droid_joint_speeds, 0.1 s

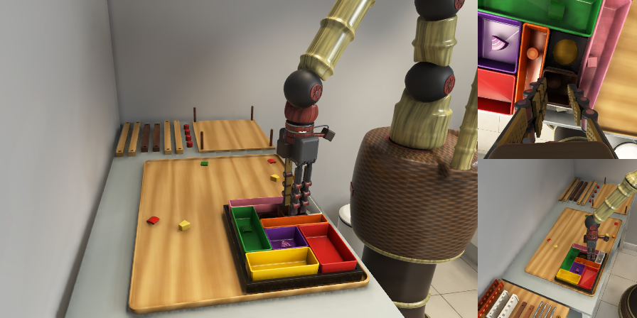R joints -44 11 36 96 0 37 10, 403 362 932, 0 0 -100, 56 -83 0, 34. Torso joints 247. Base. Camera 422 1164 1379, 13 -91 -39, -99 -15 3

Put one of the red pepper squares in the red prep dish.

[0.16, -0.18, -0.03, 0.13, 0.00, 0.10, -0.16, 0.77, 0.000, 0.000, 0.000, 0.00]
